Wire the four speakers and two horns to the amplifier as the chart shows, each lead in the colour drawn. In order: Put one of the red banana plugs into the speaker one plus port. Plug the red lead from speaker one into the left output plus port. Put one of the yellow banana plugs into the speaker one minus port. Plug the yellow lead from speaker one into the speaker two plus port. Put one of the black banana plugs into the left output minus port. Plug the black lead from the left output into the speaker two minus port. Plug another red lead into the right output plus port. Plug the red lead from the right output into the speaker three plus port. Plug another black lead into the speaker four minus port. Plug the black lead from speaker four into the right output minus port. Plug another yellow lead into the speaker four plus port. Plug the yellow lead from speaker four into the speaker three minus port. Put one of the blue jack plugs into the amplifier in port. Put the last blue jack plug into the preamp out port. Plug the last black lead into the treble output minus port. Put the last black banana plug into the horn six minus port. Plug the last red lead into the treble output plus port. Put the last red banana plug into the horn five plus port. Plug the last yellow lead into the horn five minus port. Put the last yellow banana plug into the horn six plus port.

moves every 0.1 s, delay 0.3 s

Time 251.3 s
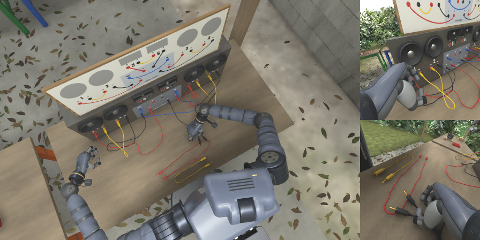C574 R524839321518595473418500443011t517529606i517565608m506543574r490540566l478539560e604771328 L394788289544581540526531409012t517472606i517434608m507456574r490460566l479461560e423759184

hold
hold
hold
R501502498
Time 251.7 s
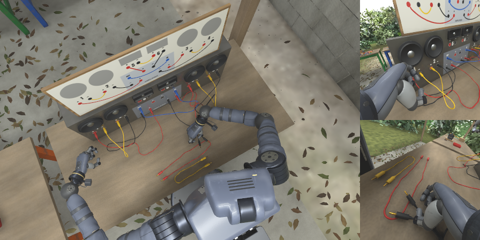C574 R524839319518595473418500443011t517529606i517565608m506543574r490540566l478539560e605771328 L394788289544581540526531409012t517472606i517434608m507456574r490460566l479461560e423759184

Rt502499502
hold
hold
hold
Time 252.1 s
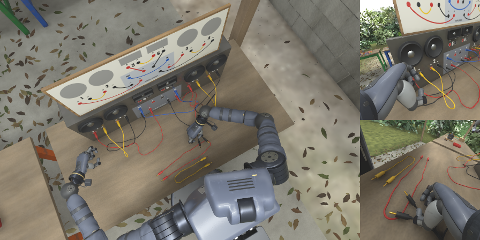C574 R524839319518595473418500443011t517529606i517565608m506543574r490540566l478539560e605771328 L394788289544581540526531409012t517472606i517434608m507456574r490460566l479461560e423759184

R501499499
R502495498500501500500
R503490498500507500500
R504488498500515500500
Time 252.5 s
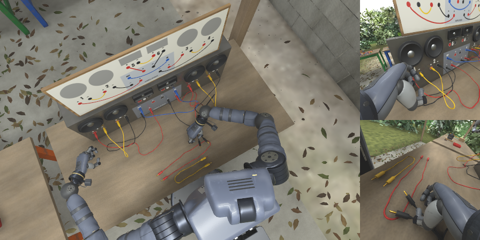C574 R524839319518595473418500443011t518528607i517565608m506543574r490540566l478539560e605771328 L394788289544581540526531409012t517472606i517434608m507456574r490460566l479461560e423759184

R507490497500521500500t499501499
R508493496500524500500
R507496497500521500500
R504498497500516500500
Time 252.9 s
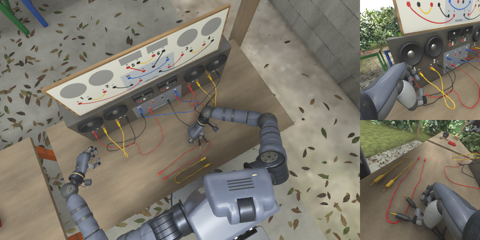C574 R525835318514595471410500456012t519527608i517565608m506543574r490540566l478539560e614769326 L394788289544581540526531409012t517472606i517434608m507456574r490460566l479461560e423759184

R502499498500509500500t500500499
hold
hold
hold
